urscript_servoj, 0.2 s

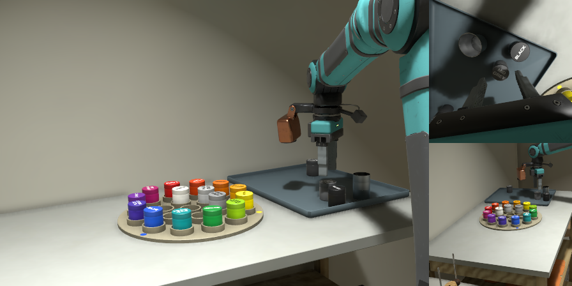R joints 22 9 97 0 74 -58, 690 -257 84, 0 0 -100, -59 81 0, 60. Camera -281 459 362, 91 -39 -17, -40 -92 -5
servoj([0.3877, 0.1570, 1.6959, 0.0027, 1.2854, -1.0176])
rq_move(116)

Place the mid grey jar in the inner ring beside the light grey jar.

servoj([0.3878, 0.1682, 1.7383, 0.0028, 1.2328, -1.0178])
